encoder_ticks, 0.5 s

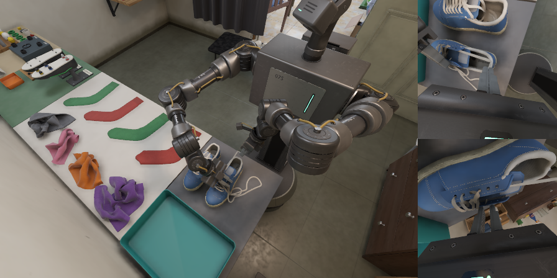R joints 78 23 -85 90 -64 20 68, 488 -24 100, -28 59 -76, -95 -9 29, 12. L joints 106 -10 -104 130 -70 -19 143, 347 -51 140, 27 -24 -93, -96 -8 -26, 0. Torso joints 719. Base. Camera 767 147 920, -41 -39 -83, -65 76 -4
2931,2314,1086,3067,1320,2275,2826,12,3257,1933,869,3532,1249,1830,3669,0,719,0,0,2048

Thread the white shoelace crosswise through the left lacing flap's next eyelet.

3029,2247,1011,3041,1236,2292,2856,12,3256,1932,868,3533,1249,1829,3670,0,720,0,0,2048
